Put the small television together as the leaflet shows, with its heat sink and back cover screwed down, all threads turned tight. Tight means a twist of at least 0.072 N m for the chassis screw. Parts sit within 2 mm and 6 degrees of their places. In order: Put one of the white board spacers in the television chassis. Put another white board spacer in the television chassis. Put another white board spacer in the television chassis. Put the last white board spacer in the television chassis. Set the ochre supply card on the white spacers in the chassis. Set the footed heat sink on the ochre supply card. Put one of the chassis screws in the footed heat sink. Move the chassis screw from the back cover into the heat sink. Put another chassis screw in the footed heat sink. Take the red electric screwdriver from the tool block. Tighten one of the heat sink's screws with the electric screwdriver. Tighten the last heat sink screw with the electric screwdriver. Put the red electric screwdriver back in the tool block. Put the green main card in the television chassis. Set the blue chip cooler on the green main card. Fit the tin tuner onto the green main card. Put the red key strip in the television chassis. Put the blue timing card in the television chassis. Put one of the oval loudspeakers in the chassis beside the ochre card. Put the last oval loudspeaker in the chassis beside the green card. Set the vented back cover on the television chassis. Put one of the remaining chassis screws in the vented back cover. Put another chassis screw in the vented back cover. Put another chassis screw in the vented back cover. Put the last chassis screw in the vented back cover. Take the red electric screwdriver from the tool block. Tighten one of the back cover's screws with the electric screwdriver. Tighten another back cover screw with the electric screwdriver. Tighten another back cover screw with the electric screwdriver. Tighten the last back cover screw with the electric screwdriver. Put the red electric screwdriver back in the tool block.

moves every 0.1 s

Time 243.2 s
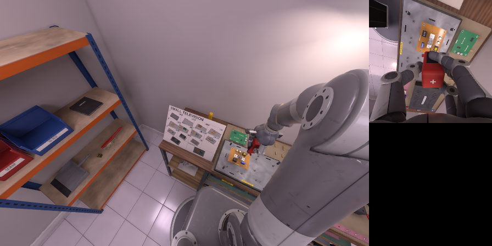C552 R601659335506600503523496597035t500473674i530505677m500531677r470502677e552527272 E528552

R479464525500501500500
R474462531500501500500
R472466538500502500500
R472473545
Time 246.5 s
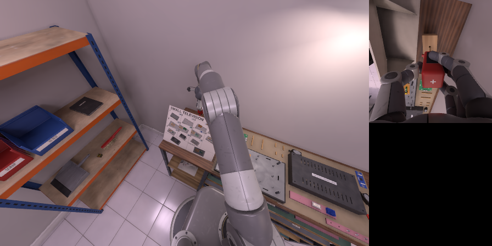C552 R530660416507600501535497594035t500473674i530505677m500531677r470502677e525567319 E528552

R500516499
R500516500
R500517500
R501515500
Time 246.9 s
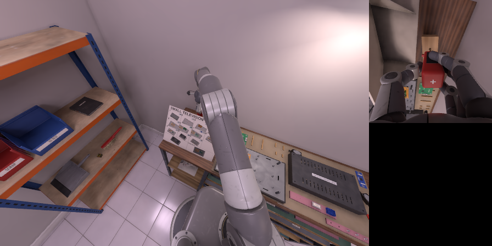C552 R530668416506600501535497594035t500473674i530504677m500531677r470502677e525569321 E528552

R501512499
R500510499
R500509499
R500505500
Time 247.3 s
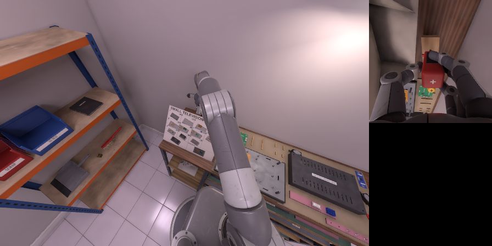C552 R530674416506600501535497594035t500473674i530504677m500531677r470502677e525571322 E528552

hold
hold
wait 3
R501500499
R501502499
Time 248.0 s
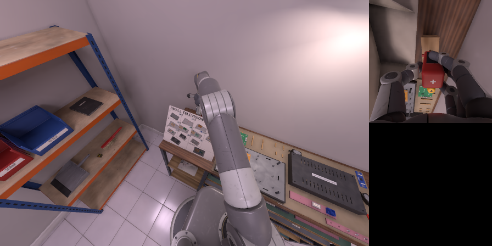C552 R530674416506600501535497594035t500473674i530504677m500531677r470502677e525571322 E528552

R500504500
R500505500
R500504500
hold
